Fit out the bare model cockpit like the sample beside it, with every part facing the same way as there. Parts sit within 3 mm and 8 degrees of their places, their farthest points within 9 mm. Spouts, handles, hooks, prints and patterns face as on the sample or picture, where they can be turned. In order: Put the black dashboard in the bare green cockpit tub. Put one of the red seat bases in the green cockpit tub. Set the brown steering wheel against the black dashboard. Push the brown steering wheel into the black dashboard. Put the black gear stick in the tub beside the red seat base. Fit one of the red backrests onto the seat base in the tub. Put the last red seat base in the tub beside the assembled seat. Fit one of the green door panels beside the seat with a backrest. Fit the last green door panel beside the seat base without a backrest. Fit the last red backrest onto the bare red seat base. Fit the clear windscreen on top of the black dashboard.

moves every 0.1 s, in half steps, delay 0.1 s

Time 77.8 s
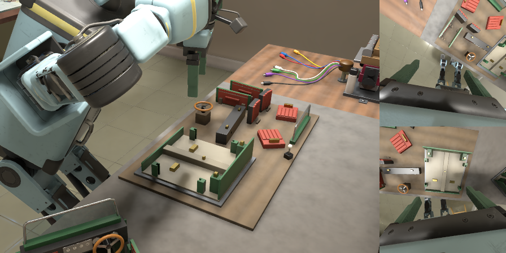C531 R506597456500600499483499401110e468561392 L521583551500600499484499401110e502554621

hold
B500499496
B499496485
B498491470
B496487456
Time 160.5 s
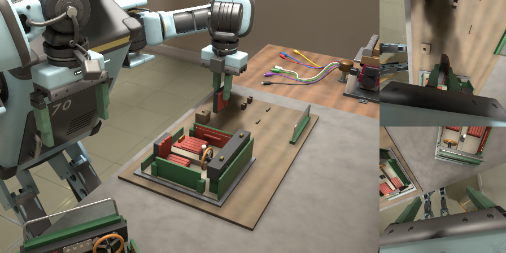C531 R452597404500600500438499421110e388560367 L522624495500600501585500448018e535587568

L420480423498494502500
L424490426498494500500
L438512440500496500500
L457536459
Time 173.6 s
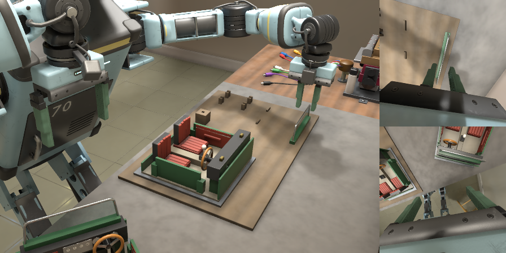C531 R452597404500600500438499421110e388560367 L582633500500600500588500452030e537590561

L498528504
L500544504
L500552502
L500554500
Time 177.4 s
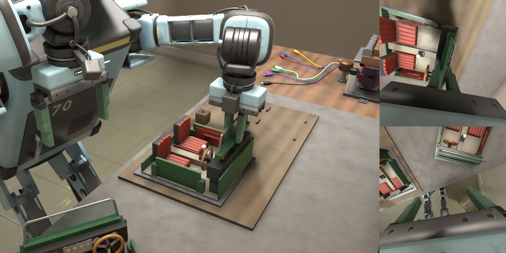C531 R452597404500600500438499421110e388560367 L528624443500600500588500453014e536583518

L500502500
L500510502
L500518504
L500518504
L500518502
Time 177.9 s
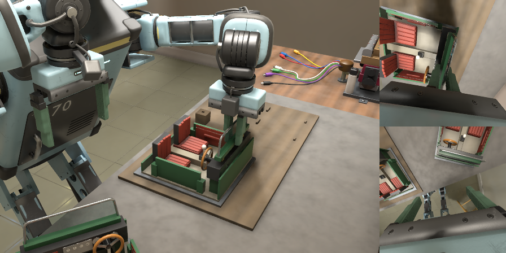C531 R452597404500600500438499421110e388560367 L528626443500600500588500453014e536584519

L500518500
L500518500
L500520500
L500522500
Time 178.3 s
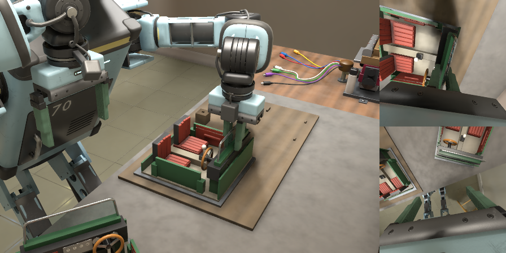C531 R452597404500600500438499421110e388560367 L528630443500600500588500453014e537586519

L500524500
hold
hold
L500514500
L500504500
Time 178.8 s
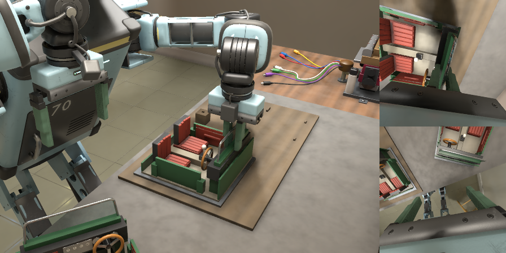C531 R452597404500600500438499421110e388560366 L527630443500600499588499453014e537586519

L500502500
L500502500502500500510
hold
hold
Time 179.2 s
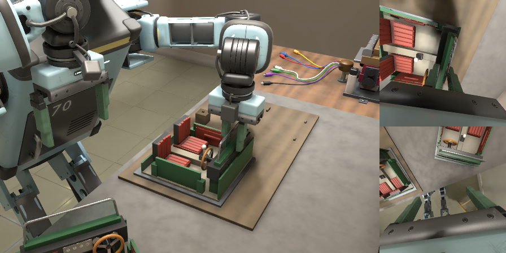C531 R452597404500600500438499421110e388560366 L527630443500600500588500453024e537586519

hold
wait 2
L500486500
L500470500
L500448500
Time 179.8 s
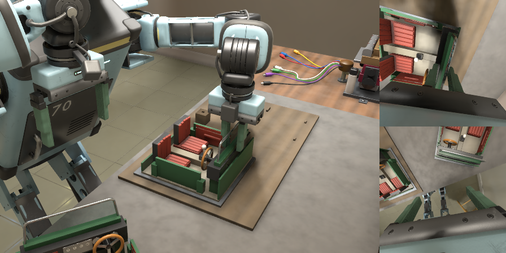C531 R452597404500600500438499421110e388560367 L528629443500600500588500453024e536585519

L498430502
L492414508e488438504
L482410515500500500536e484422511
L469424525e485432522
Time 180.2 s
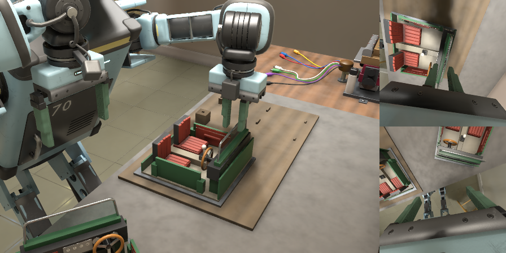C531 R452597404500600500438499421110e387560367 L527614444500600500588500453024e535577518

L461450533e487444528
L465468529e491462524
L475480521
L488490510
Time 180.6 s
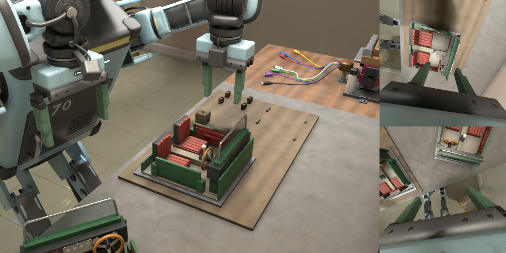C531 R452597404500600500438499421110e388560366 L519601450501600500588499453060e532564524

hold
hold
L500500500
hold
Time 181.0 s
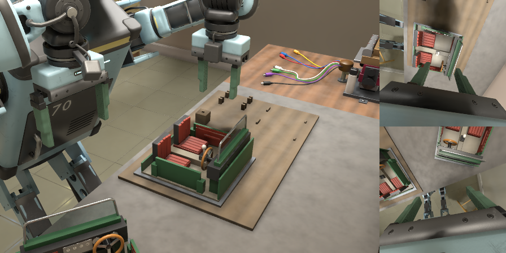C531 R452597404500600500438499421110e387560366 L518600451500600500588500453060e532564524

hold
hold
hold
hold
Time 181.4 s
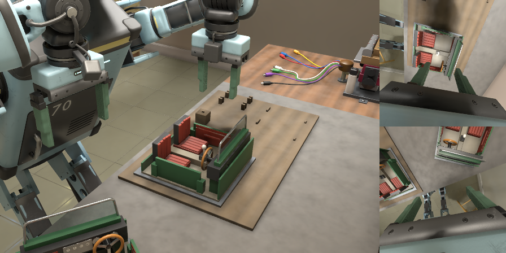C531 R452597404500600500438499421110e387560366 L518600451500600500588500453060e532564524

hold
hold
hold
hold
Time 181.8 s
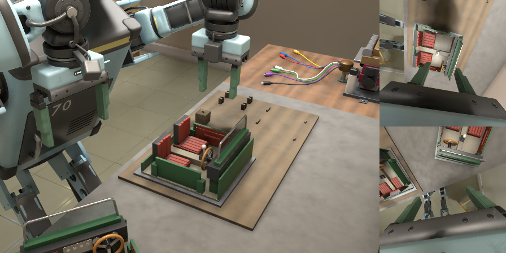C531 R452597404500600500438499421110e387560366 L518600451500600500588500453060e532564524

done
